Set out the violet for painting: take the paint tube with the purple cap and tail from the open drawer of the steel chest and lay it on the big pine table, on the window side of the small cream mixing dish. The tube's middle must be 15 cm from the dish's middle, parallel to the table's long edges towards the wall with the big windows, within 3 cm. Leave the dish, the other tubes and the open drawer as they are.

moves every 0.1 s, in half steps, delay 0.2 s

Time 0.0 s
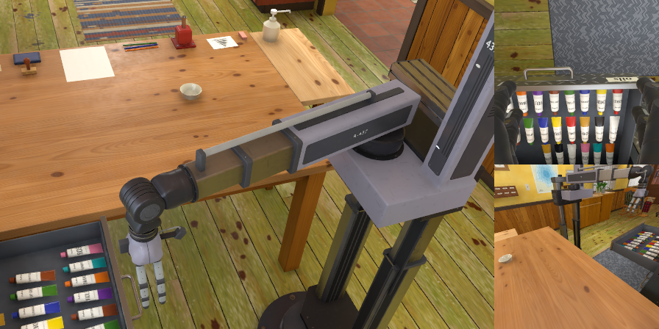C543 R467744426500600500536500407126t518426647i518574647m482574647r482426647e488683439

hold
R496500502499508503500t500506500i500494500m500494500r500506500
R488500503498522505500t500512500i500489500m500489500r500511500
R481500507495538509500t500511500i500489500m500489500r500511500
R475498508494548510500t500509499i500490499m500489499r500510499
R471498510492552511500t500506500i500489500m500489500r500511500
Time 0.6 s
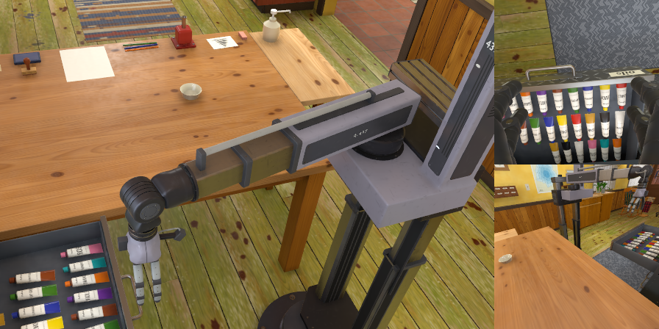C543 R465744426497600499525500403114t518435647i518565647m482565647r482435647e488683440

R471498510492552511500t500505500i500489500m500489500r500511500
R471498510492552511500t500505500i500488500m500488500r500512500
R471498510489552510500t500507500i500489500m500489500r500511500
R471496510487552509500t500508500i500489500m500489500r500511500
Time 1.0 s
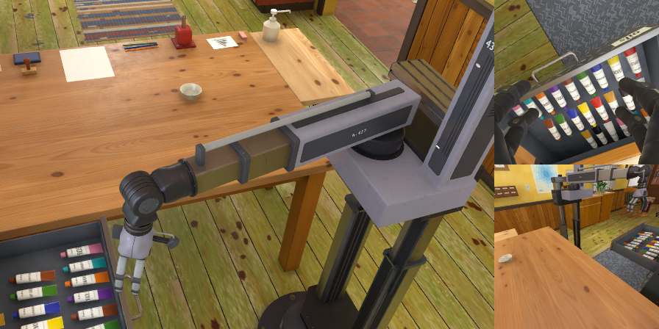C543 R459744428489599496486495401093t518443647i518552647m482552647r482448647e488683443

R471496510487552509500t500508500i500488500m500488500r500512500
R473496509487552509500t500509500i500488500m500488500r500512500
R471496510486552507500t500509500i500488500m500488500r500512500
R471494510485550505500t500509500i500488500m500488500r500512500
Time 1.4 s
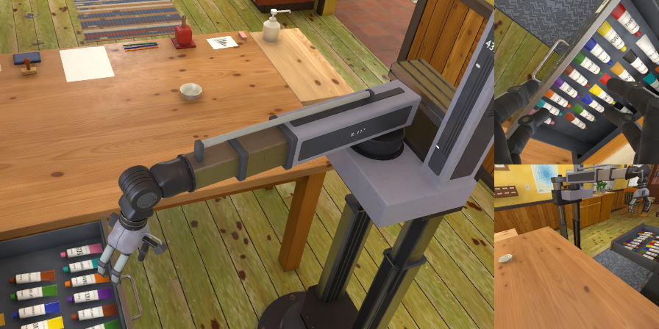C543 R453743430480598493450484415070t518453647i518539647m482538647r482461647e487683447

R471494510483550506500t500510500i500489500m500489500r500511500
R473494509483550506500t500512500i500494500m500494500r500506500
R473494509482550504500t500512500i500496500m500496500r500504500
R471494510481552503500t500502499i500497499m500497499r500503499
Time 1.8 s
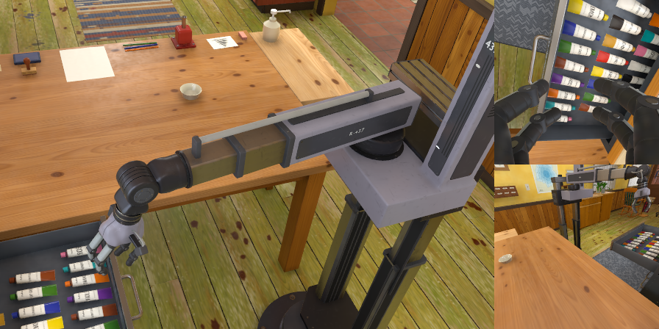C543 R446742432472596491423472442044t518465647i518525647m482525647r482475647e485683450

R470492511479550503500t500506498i500487496m500487496r500513496
R471492510479548503500t500503500i500499500m500499500r500501500
R473492509479548503500i500502501m500503501r500498501
R471494510479550502500t500503501m500506502
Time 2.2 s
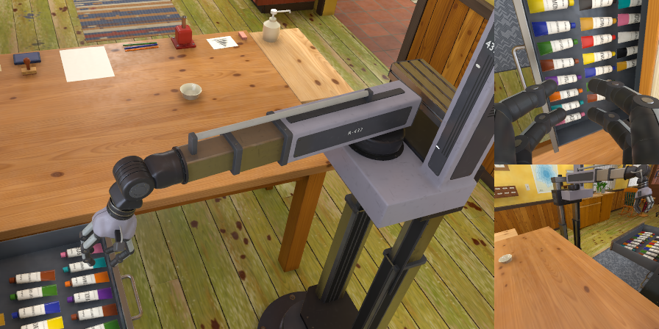C543 R440740434466593489409464480028t518473646i518518645m482517645r482483645e483683452

R471494510478550500500
R471494510478548500500
R471492510478548500500
R472494507478546500500
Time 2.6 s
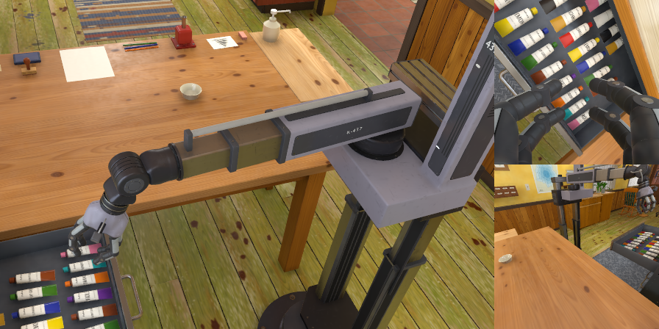C543 R433739436461591487409464521028t518477647i518522647m482522647r482478647e480683455

R470494508475548499500
R471496510475548499500
R471494510474546497500
R473494509476544496500
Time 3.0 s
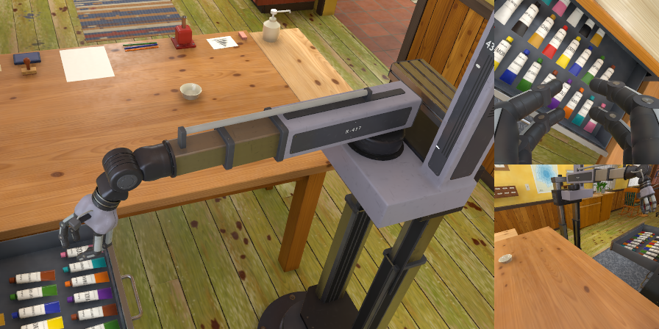C543 R427738438456589486423471557028t518478647i518522647m482522647r482478647e477683457

R473496509476546496500
R471496510476546496500
R473498509478540495500
R478498506482534495500
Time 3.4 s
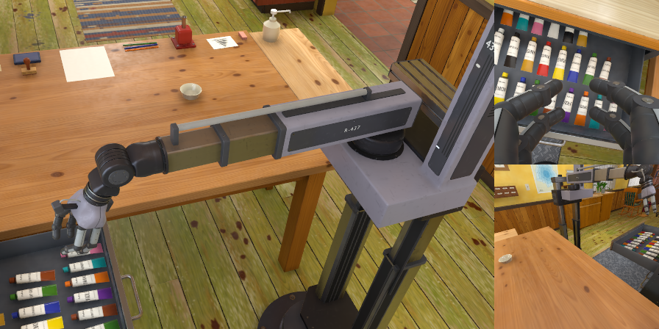C543 R421737440454587485448487584028t518478647i518522647m482522647r482478647e473683459

R485498505487526495500
R490498503492514497500
R496500502497506499500
hold
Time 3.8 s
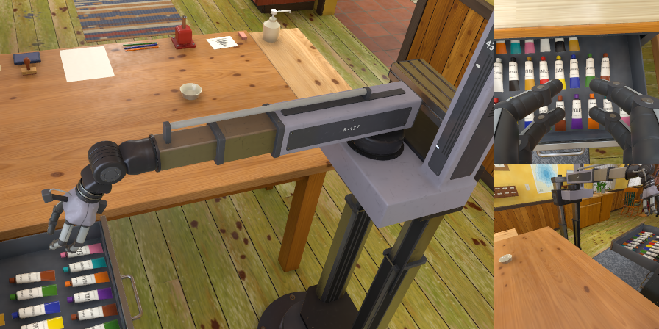C543 R416736442453587485468500595028t518478647i518522647m482522647r482478647e469683461

hold
hold
R500504500
R499512498e500512500
R499522498e500524500
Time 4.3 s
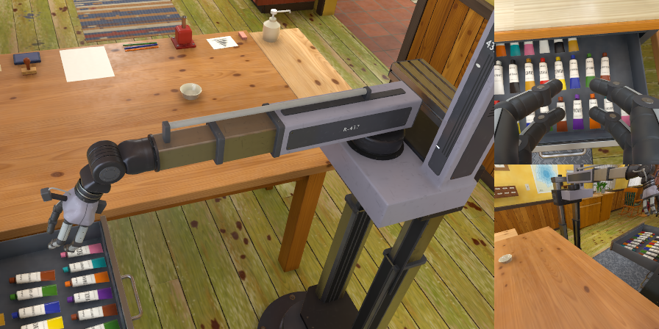C543 R416736442453587485469500595028t518478647i518522647m482522647r482478647e468683461

R500534500e500534500
R500546500e498542501
R500554500e496544500
R500556500e495544498
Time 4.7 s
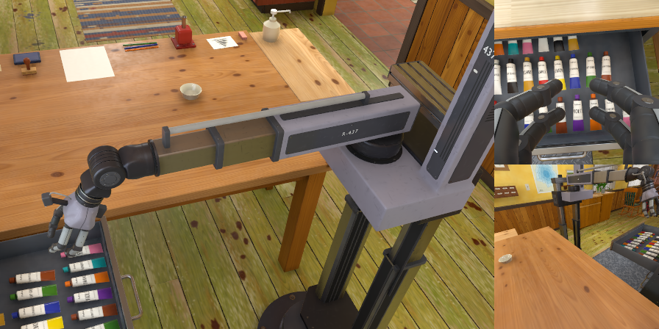C543 R416741442453587485469500595028t518478647i518522647m482522647r482478647e468687460

R500554500499500503500e496544500
R500554500e497544499
R500554500e498544501
R500552500e500542500
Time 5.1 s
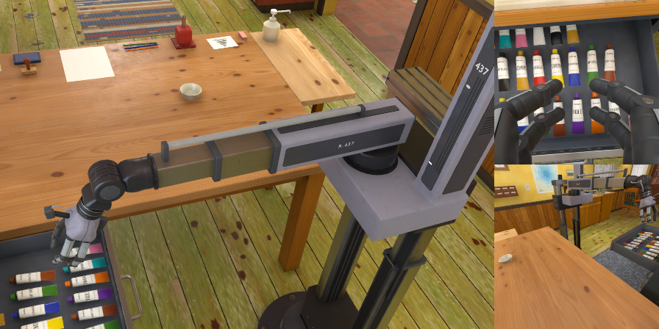C543 R416751442454588485469500595028t518478647i518522647m482522647r482478647e467697460

R500554500e498544501
R500552500e498544501
R500554500e498544501
R500552500e500544500
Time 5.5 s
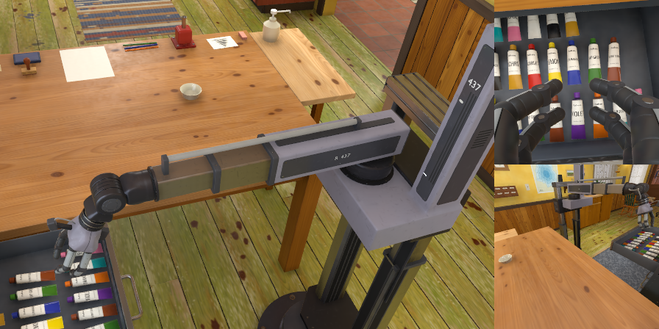C543 R416761442454588485469500595028t518478647i518522647m482522647r482478647e467707460

R500554500e498544501
R500554500e497544499
R500552500e500544500
R500550500e500544500
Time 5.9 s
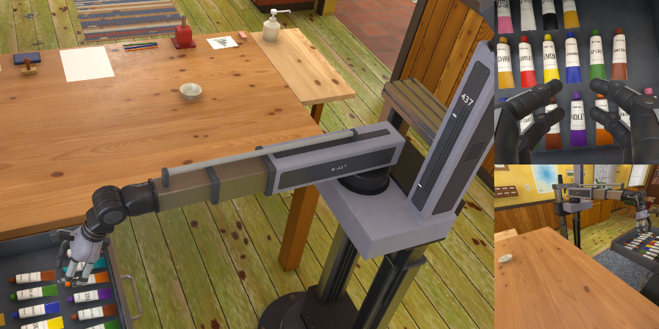C543 R416771442454588485469500595028t518478647i518522647m482522647r482478647e467717460

R500544500e503544501
R500536500e505538502
R500522500e503522501
hold
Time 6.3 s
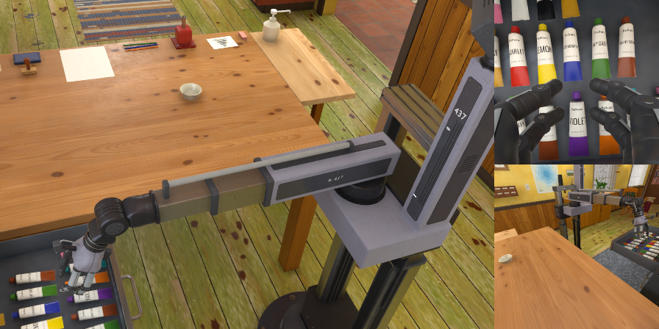C543 R416781442453587485469500595028t518478647i518522647m482522647r482478647e468727460

hold
hold
hold
R500512500505500487500
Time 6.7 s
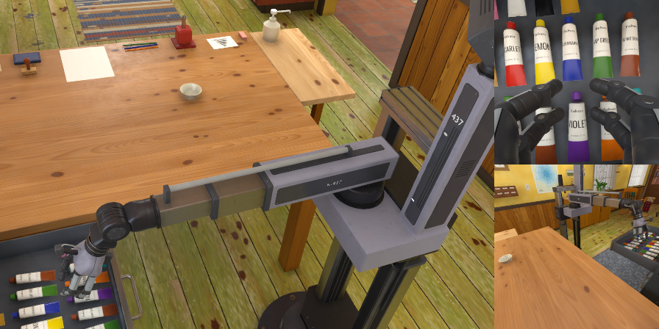C543 R416784442453587485469500595028t518478647i518522647m482522647r482478647e468730461

R502524499507498474500
R499528498510498471500
R502524499510498471500
R502520499511498468500
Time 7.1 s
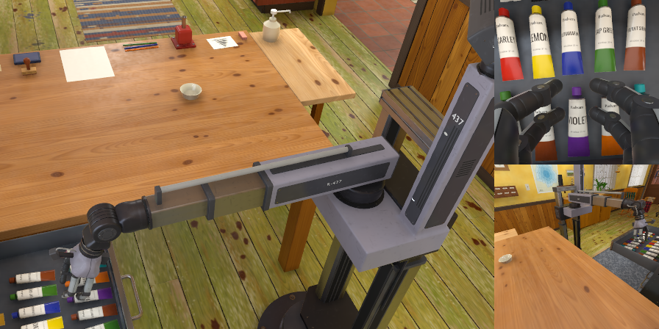C543 R416787442464592488469500595028t518478647i518522647m482522647r482478647e463730459

R501514502510498471500
R500506500506500481500
hold
R500500500
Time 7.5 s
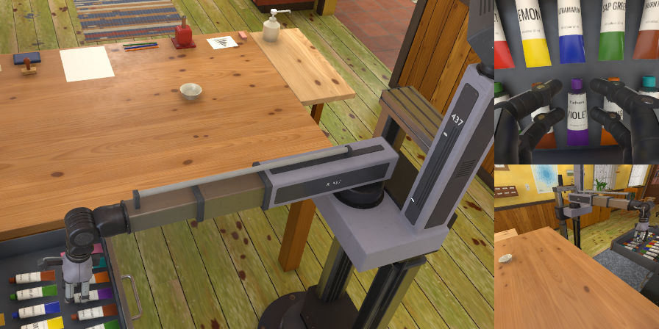C543 R417791442484599494467500595028t518478647i518522647m482522647r482478647e451730455

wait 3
R500502500
R500504500
R500506500
R500506500
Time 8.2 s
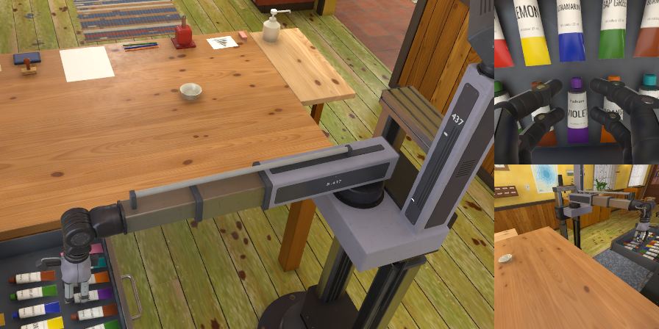C543 R417791442486599495468500595028t518478647i518522647m482522647r482478647e450730454

R500506500
R500508500
R500508500
R500510500
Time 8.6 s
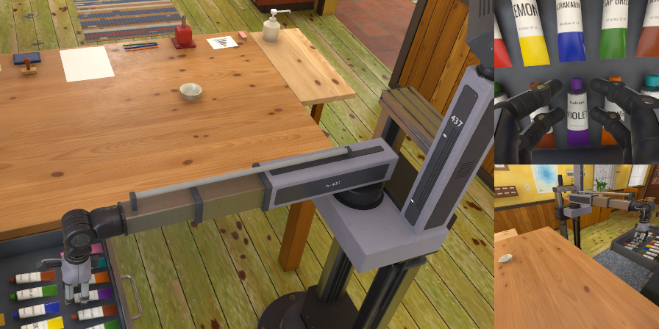C543 R417792442486599495468500595028t518478647i518522647m482522647r482478647e450732454

R500510500
R500510500
R500510500
R500510500
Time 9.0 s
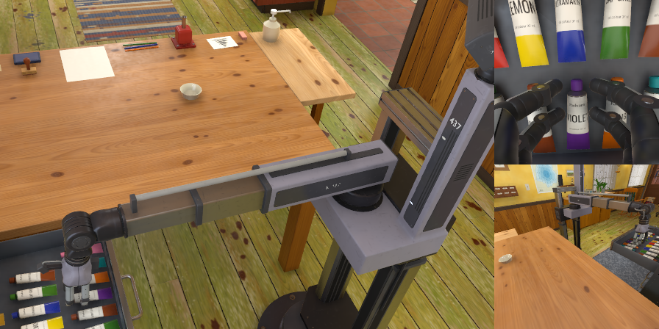C543 R417794442486599495468500595028t518478647i518522647m482522647r482478647e450734454

R500510500
R500508500
R500508500
R500506500
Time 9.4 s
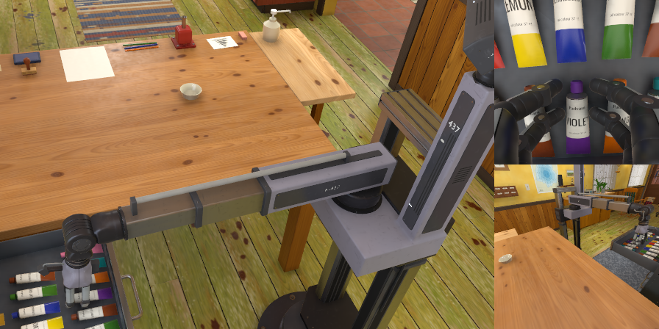C543 R417797442486599495468500595028t518478647i518522647m482522647r482478647e450736454

R500506500
R500504500
R500504500
hold
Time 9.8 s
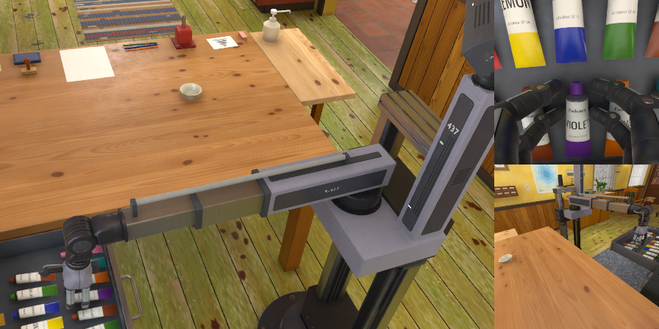C543 R417798442486599495468500595028t518478647i518522647m482522647r482478647e450737454

Rm500501500
R500500500
Rr500499500
hold
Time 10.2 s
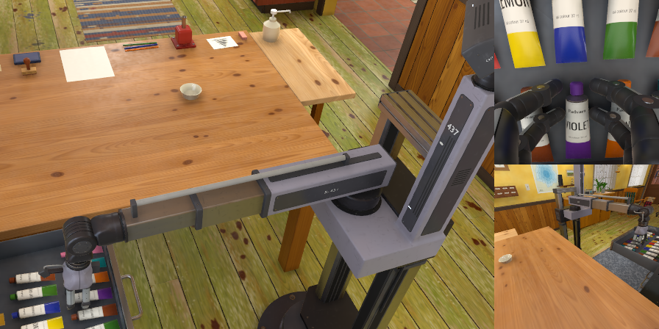C543 R418798442486599495468500595028t518478647i518522647m482522646r482478646e449738454

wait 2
Rt500505500i500495500m500496500r500504500
hold
Rt500505500i500495500m500496500r500504500
Rt500505500i500495500m500501500r500499500
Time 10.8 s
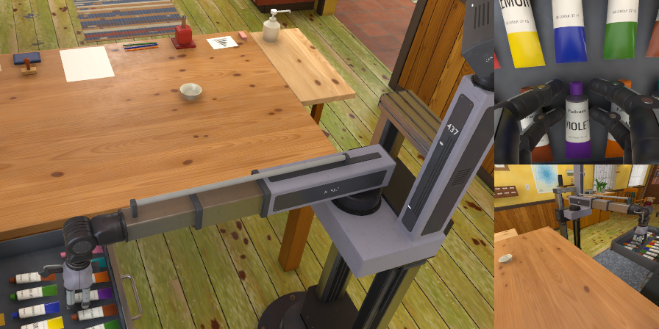C543 R418798442486599495468500595024t518480647i518520647m482521646r482479646e450738454

Rt500505500i500495500
Rt500505500i500495500
Rt500501500i500498500
Rt500505498i500492497m500492498r500508498
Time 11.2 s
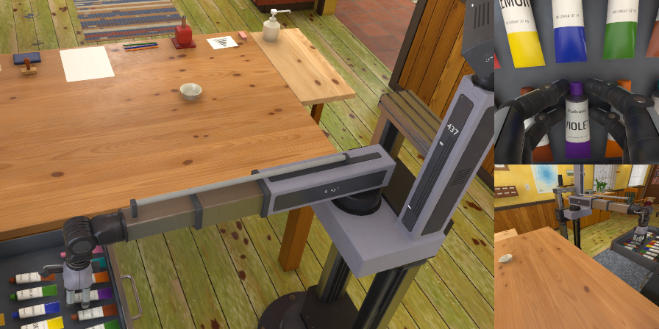C543 R418798442486599495468500595013t518486647i518515647m482521646r482479646e450738454

Rt500510495i500485493m500484495r500516495
Rt500514493i500480490m500479492r500521492
Rt500513494m500481493r500519493
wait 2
R500496500
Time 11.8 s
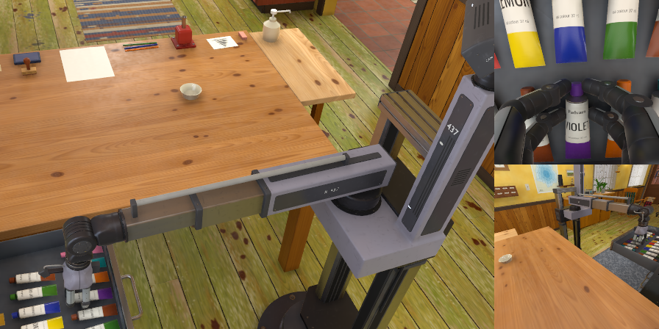C543 R418798442486599495468500595009t518488646i518513646m482519646r482481646e450738454

R500486500e500486500
R500472500e500472500
R500456500e502462499
R500444500e503456501
R500442500e503456501
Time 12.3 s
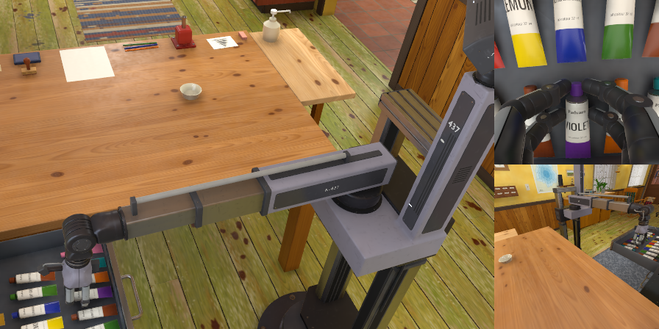C543 R418795442486599495468500595009t518488646i518513646m482519646r482481646e450735454

R500442500e503456501
R500444500e500456500
R500442500e500456500
R500444500e500456500
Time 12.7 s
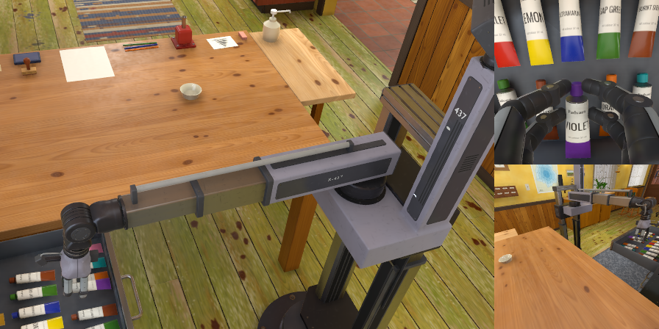C543 R417785442485599495468500595009t518488646i518513646m482519646r482481646e450725455

R500446500e500458500
R500452500e497456499
R500466500e497466499
hold
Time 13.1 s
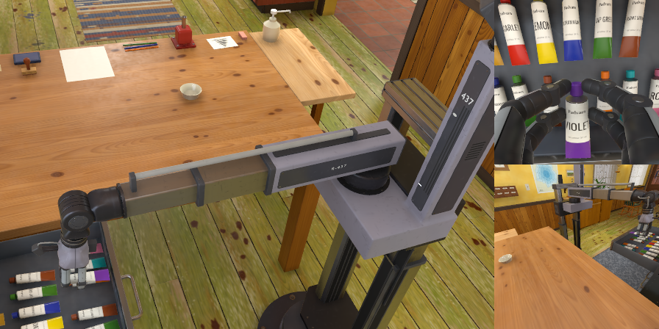C543 R417775442485599495468500595009t518488646i518513646m482519646r482481646e450714455

hold
R500502504
R502500530
R505498560500500504500
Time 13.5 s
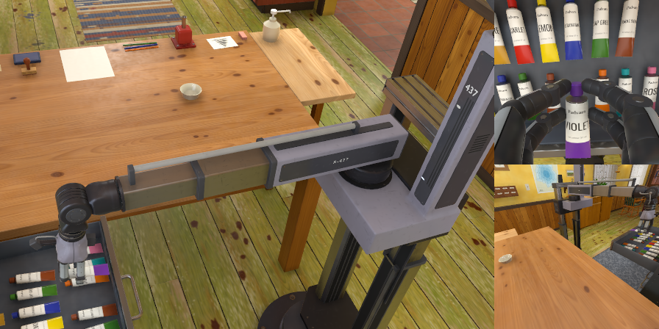C543 R417771442486599495468500595009t518488646i518513646m482519646r482481646e450710454

R507496586496500511500
R508492598496500515500
R507490606496500520500
R507486606497500521500
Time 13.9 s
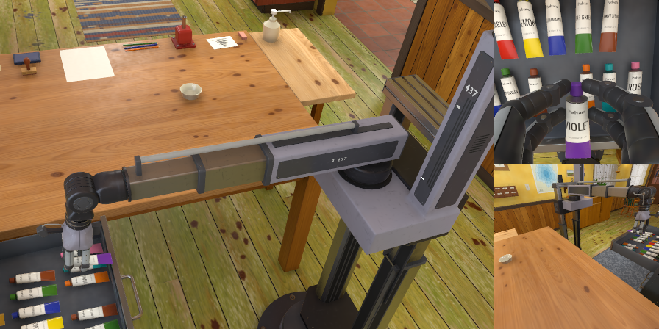C543 R418770454482598494468500595009t518488646i518513646m482519646r482481646e453710465

R507484606499500525500
R507482606502500526500
R509484605504500522500
R507484606504502518500
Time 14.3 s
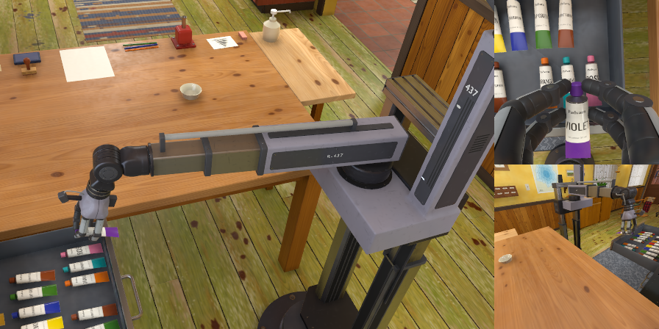C543 R419768477466594492468497595009t518488646i518513646m482519646r482481646e465710487

R505488606506502513500
R506494604508502507500
R505498606510502502500
R505500606509502500500t500511495i500482492m500481492r500519492
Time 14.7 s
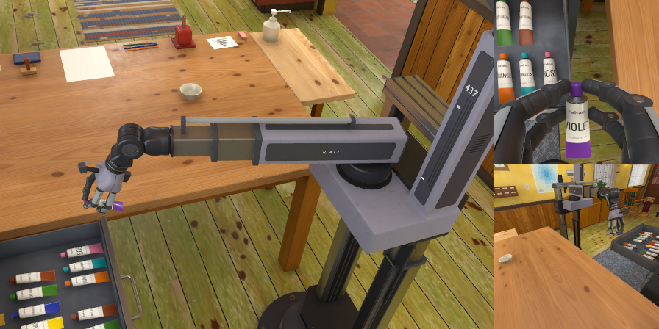C543 R421764500453588494469490595009t518488646i518513646m482519646r482481646e474710506

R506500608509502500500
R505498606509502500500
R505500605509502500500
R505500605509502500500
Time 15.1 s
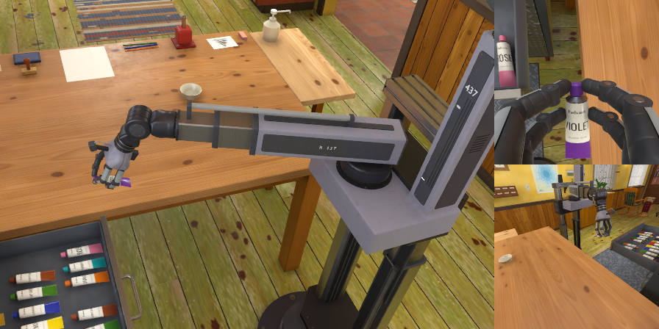C543 R422764523452588500471484594009t519488646i518513646m482519646r482481646e477710523

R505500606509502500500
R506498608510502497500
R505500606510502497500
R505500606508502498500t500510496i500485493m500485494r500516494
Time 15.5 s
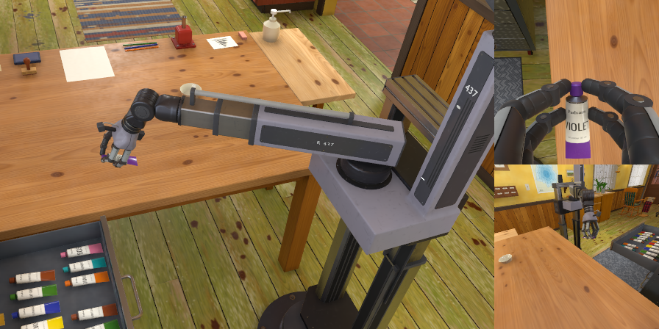C543 R424764547452588506472478593009t519488646i518513646m482519646r482481646e478710539

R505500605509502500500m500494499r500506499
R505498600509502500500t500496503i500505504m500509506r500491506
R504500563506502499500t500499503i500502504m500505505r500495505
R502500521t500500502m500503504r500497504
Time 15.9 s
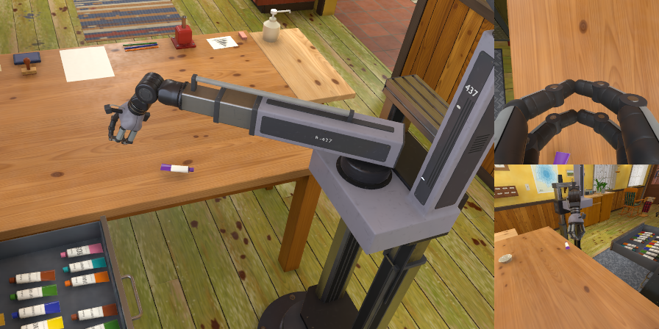C543 R425764570453588512472473592000t519493644i518505643m482506641r482494641e478710556

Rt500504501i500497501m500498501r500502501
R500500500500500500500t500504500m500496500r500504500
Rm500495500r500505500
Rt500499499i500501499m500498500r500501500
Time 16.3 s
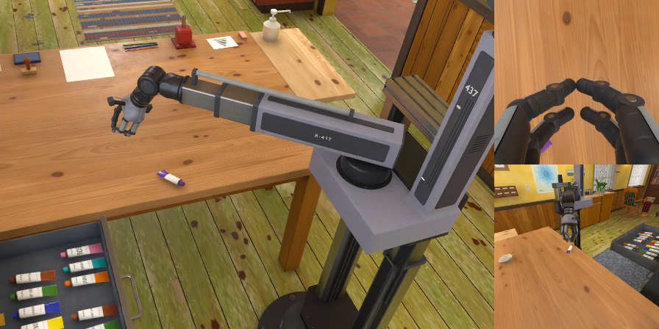C543 R426764579454587515473470592000t519492647i518507647m482511647r482490647e478710562

R508504498504490494500t500493499i500506499m500505500r500494500
R521512497506478486500t500488499i500512499m500511500r500488500
R531516496509464478500t500486500i500514500m500514500r500486500
R538518495511454472500i500511500
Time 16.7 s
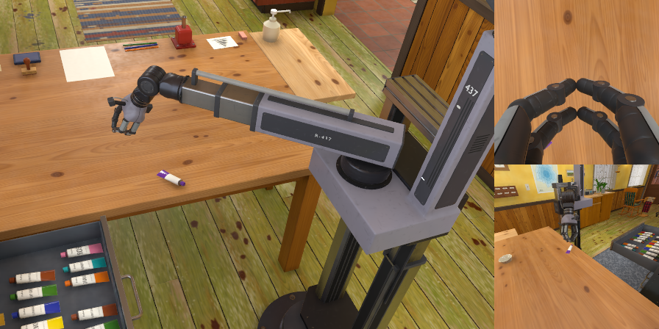C543 R426764579455588514469470590001t519492647i518508647m482508647r482492647e478710562

R540518496509450473500
R544516494508446471500
R544514494507446474500
R544512494506444475500
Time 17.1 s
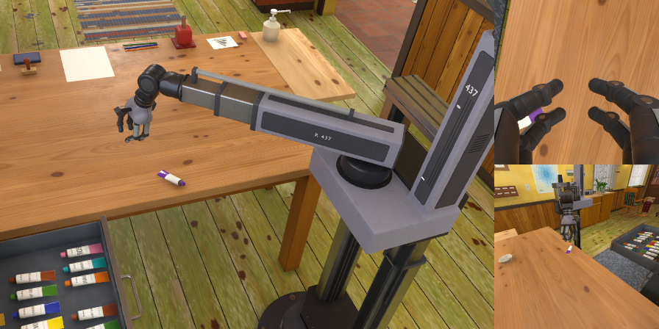C543 R435768577468594508438472573027t519478647i518522647m482521647r482478647e478710564

R544510494502444477500
R542506495501444479500
R544504494500444482500
R546504493498444483500
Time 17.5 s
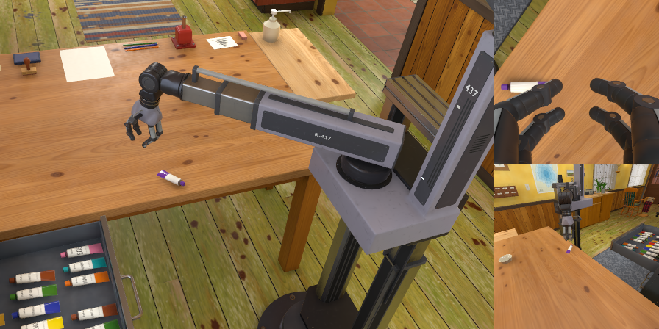C543 R445771576484599502410484540029t519478647i518523647m482522647r482478647e478710566

R546502493497442484500
R544500494495442485500
R544500494494442487500
R544498494493442490500
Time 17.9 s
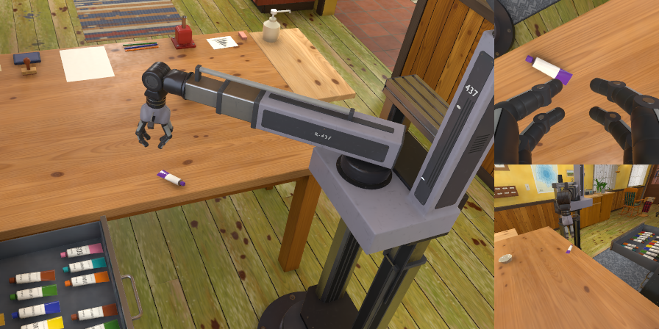C543 R455771574496600497400496499029t519478647i518523647m482522647r482478647e480710567

R546498493494442492500
R546498493492442493500
R544498494493446495500
R540498496492448497500
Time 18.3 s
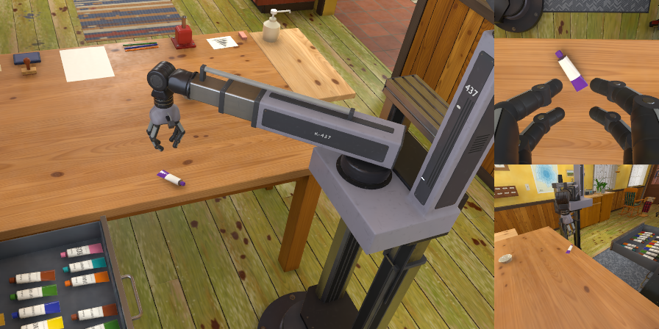C543 R465771573506600493410503456029t519478647i518523647m482522647r482478647e484710568

R536498496493456499500
R525498497496468500500
R514500497497482499500
R506500499
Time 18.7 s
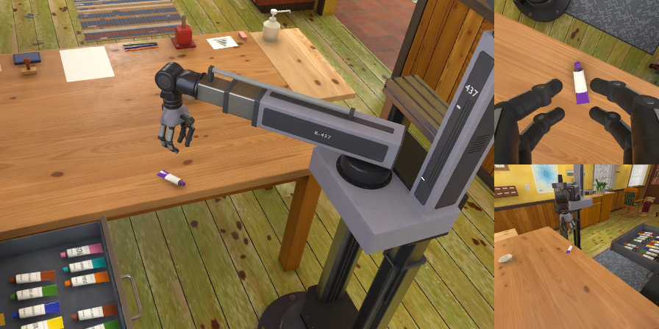C543 R474771571512599491433501425029t519478647i518523647m482522647r482478647e490710568

hold
R500500500500500500500
hold
R500504500
R500516500e502516499
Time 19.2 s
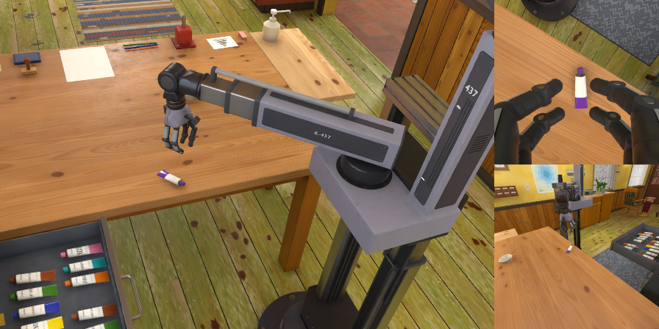C543 R476771571513599490440500420029t519478647i518523647m482522647r482478647e491710567

R500530500e502530499
R498544501e502540499
R500556500e504544498
R500558500e505544497
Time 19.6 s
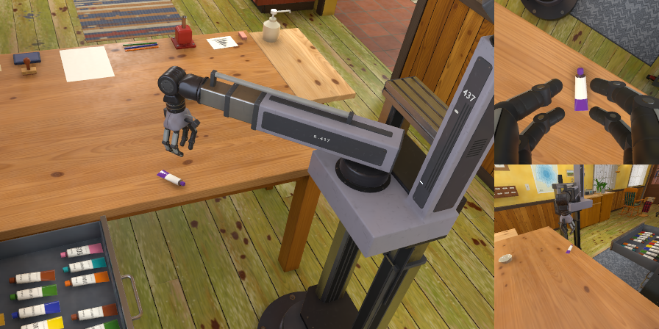C543 R476775571513599490440500420029t519478647i518523647m482522647r482478647e491713567

R500558500500500500500e504544498
R500558500e502544499
R500558500e502544499
R500558500e500544500
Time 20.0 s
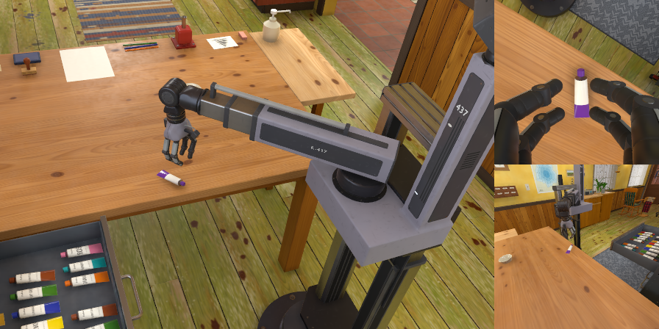C543 R476785571512599491440500420029t519478647i518523647m482522647r482478647e492723567

R500556500e500544500
R500554500e500542500
R500552500e498542501
R500544500e496544502
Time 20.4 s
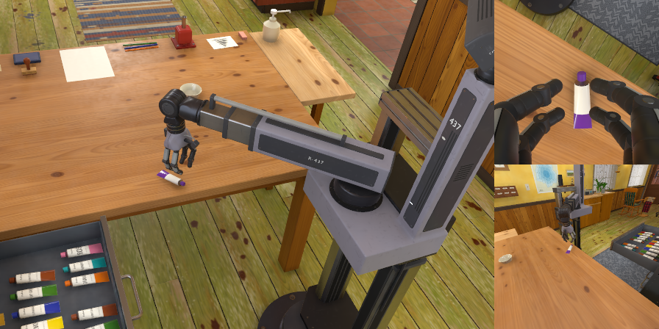C543 R476796571512599491440500420029t519478647i518523647m482522647r482478647e492734567

R500528500e496528502
hold
hold
R498498492500498500500
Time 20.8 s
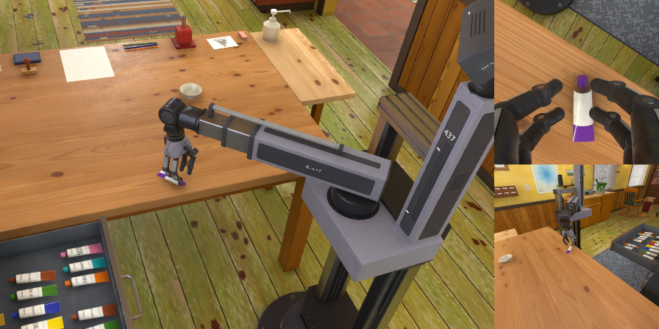C543 R476803571513599491440500420029t519478647i518523647m482522647r482478647e491742567

R497500486500496500500
R497500488500496500500
R498500496
hold
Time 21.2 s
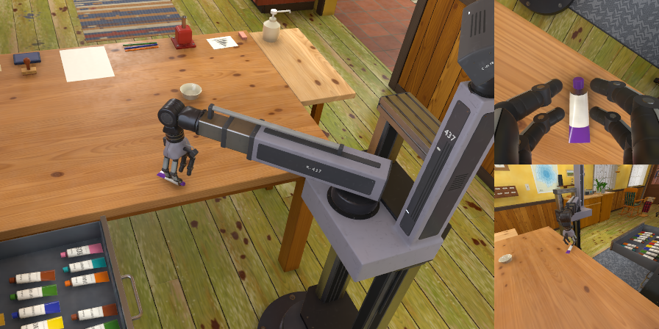C543 R476803569513599491441500419029t519478647i518523647m482522647r482478647e491742566

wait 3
R500502500
R500504500
R500506500
R500506500
R500506500
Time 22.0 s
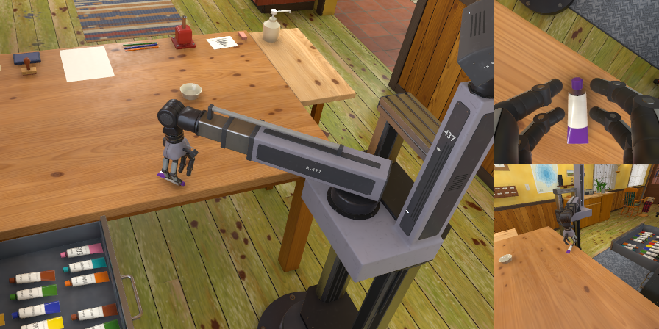C543 R475803569513599491442500419029t519478647i518523647m482522647r482478647e491742565

R500508500
R500510500
R500510500
R500510500
